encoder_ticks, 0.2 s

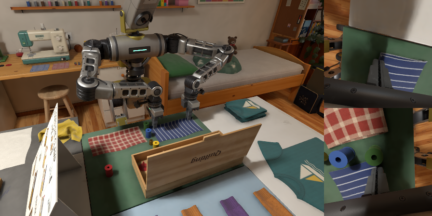R joints 77 17 -99 107 -106 81 1, 345 -6 18, 0 1 -100, -100 -1 0, 2. L joints 84 53 -108 123 -106 74 -17, 343 194 19, 0 1 -100, 100 1 0, 2. Torso joints 388. Base. Camera 1121 -311 648, -77 34 -53, 39 92 3
2926,2245,923,3260,848,2972,2055,2,3008,2650,819,3443,847,2886,1856,2,388,0,0,2048

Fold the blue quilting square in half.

2929,2246,926,3263,851,2975,2056,32,3014,2654,822,3447,853,2891,1854,32,388,0,0,2048
